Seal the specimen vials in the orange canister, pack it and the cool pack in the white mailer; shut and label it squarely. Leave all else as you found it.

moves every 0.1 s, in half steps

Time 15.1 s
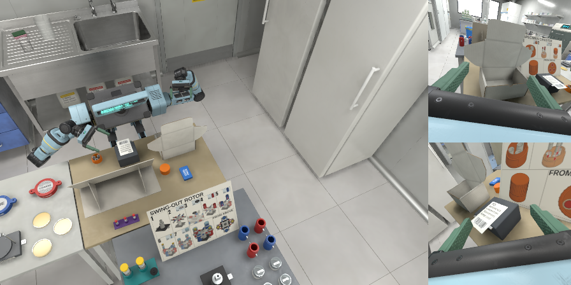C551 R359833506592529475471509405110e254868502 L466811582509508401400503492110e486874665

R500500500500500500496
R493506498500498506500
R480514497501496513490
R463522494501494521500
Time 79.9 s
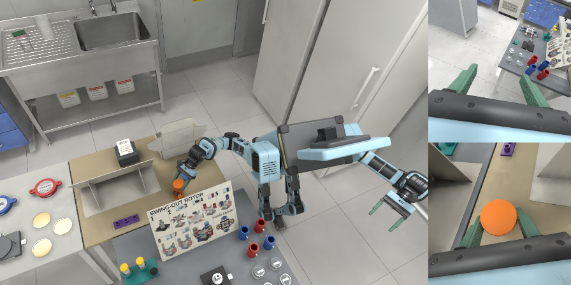C551 R468848445453571447425500566059e544842524 L686778367433550445436500577081e759807434

R493532470
R499540490
R500538500
R501528501
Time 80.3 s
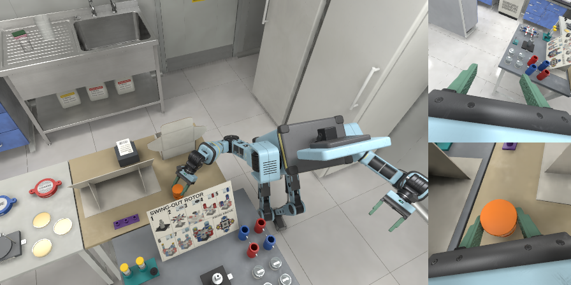C551 R468856442453571447425500566059e544846521 L686778367433550445436500577081e759807434

R501520501
R500516500
hold
R500504500
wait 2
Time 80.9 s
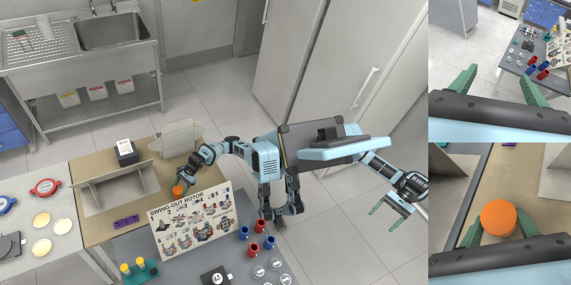C551 R468858442453570447425500566059e546847521 L686778367433550445436500577081e759807434

R499504501501500499510
R499504501501500499506
R500500500
hold
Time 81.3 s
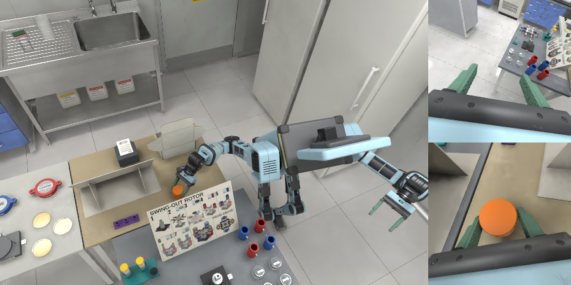C551 R468859442454571447425500566065e546847521 L686778367433550445436500577081e759807434

R500496500500500500513
R500494500
R503482503
R508460509
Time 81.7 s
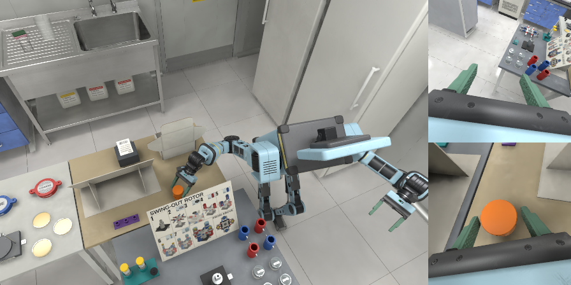C551 R468857443454571447425500566078e545846522 L686778367433550445436500577081e759807434

R515438510500498500500
R525420512501494499500
R537416509506486497500e481448521
R548422504509478494500
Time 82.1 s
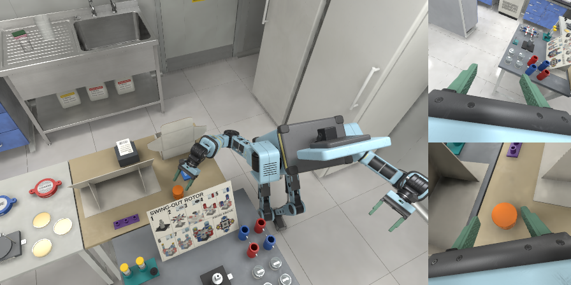C551 R473841445457572446422499562078e542837526 L686777367433550445436500577081e759807434

R557430498511472492503
R559434498511470492500
R552442497510472493500
R541454496509478494500
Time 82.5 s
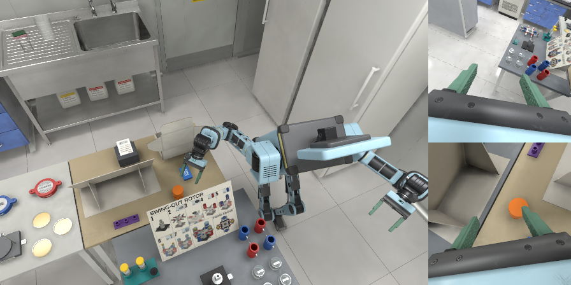C551 R485827445472579445411499545081e538824529 L686778367433550445436500577081e759807434

R527472499507484496500
R513488499
hold
hold
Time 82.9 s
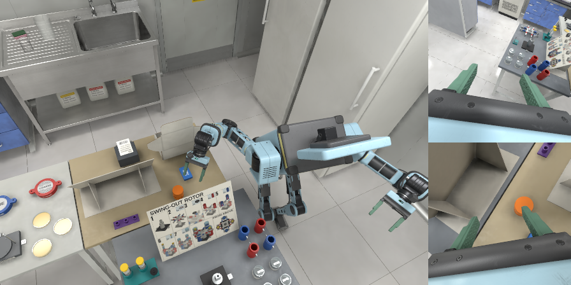C551 R489823445477581446408500539081e536820529 L686778367433550445436500577081e759807434

hold
B500501498
B500505493
B500511485
B501517477
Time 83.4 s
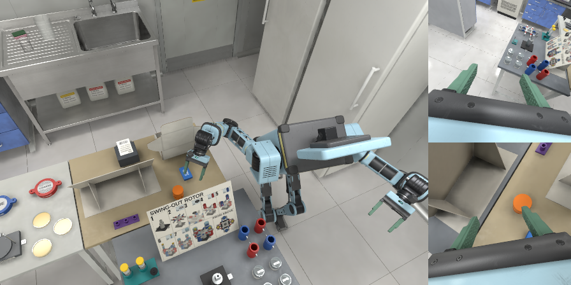C551 R489824448476581446409500541081e539820532 L685778366432550446438500578081e760807432

B502522470
B503526464
B503530459
B503533454
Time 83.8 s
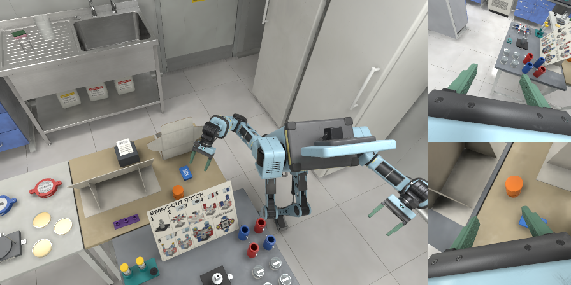C551 R496823465471581449413500550081e554820543 L683778363427550453446500584081e764807420

B504535451
B504536449
B504536449
B504536450
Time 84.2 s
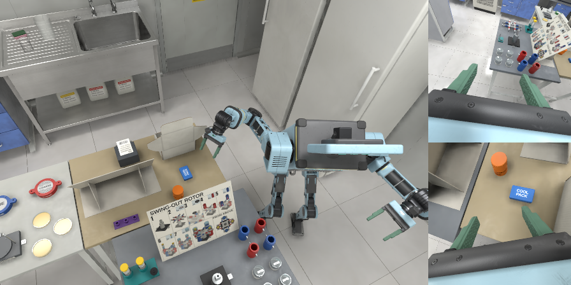C551 R508823485464581453421500561081e578820556 L679778360421550463458500591081e767807403

B504534452
B503531456
B503528460
B502524466
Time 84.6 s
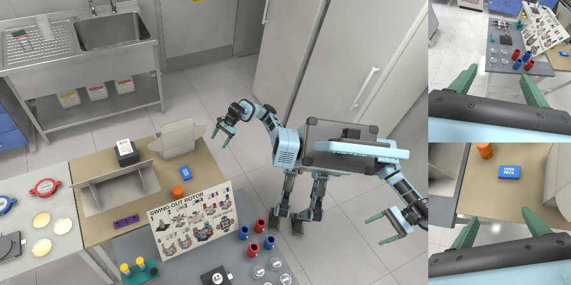C551 R524823506457581459431500572081e601820565 L674778356417550476472500596081e767807388

B502520473
B501515480
B501509487
hold
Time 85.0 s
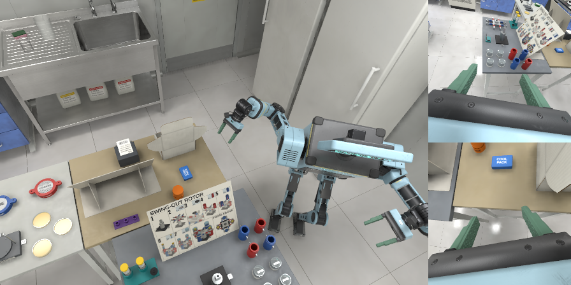C551 R532823514455581462436500577081e612820567 L672778354415550481478500598081e767807380

B502499494
B504497485
B507497474
B511496464
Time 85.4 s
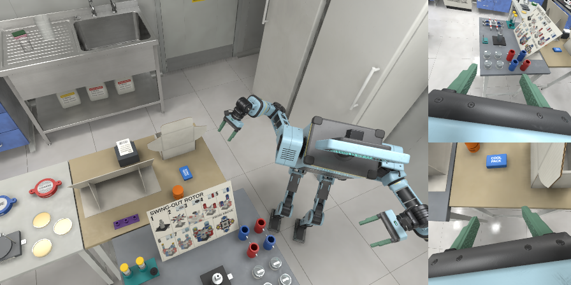C551 R531823519453581464439500579081e614820569 L664777354415550485483500598081e761807375

B514494455
B516493446
B518492438
B520491432
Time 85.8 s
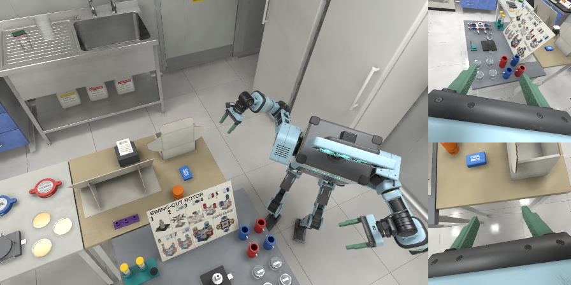C551 R532823533449581471450500587081e623820573 L642778352413550496496500600081e737807359

B522490427
B523489423
B523488420
B523488419
